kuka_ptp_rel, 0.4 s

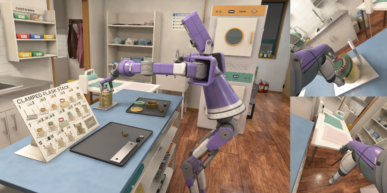R joints 100 85 -74 98 70 -60 35, 507 -482 168, 1 2 -100, 95 -30 1, 96, tips 15 -9 124, 24 103 125, 6 103 125, -10 40 66. L joints 114 32 -101 51 75 -50 39, 725 274 118, 0 -1 -100, -98 -19 0, 32, tips 16 -15 108, 16 -80 110, 6 -45 64, -10 -42 57. Torso joints 449. Base. Camera -266 1465 536, 46 -84 -28, -87 -49 4

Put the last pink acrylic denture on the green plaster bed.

R: PTP_REL {A1 0.03, A2 -0.19, A3 0.02, A4 -0.16, A5 -0.05, A6 -0.09, A7 -0.01}
L: PTP_REL {A1 -0.08, A2 -0.18, A3 0.11, A4 -0.50, A5 0.23, A6 0.02, A7 -0.42}
L: GRIP(38.0)
L: SET_thumb({thumb_x -0.5, thumb_y 1.5, thumb_z 1.1})
L: SET_index({index_x -0.1, index_y -3.2, index_z 3.7})
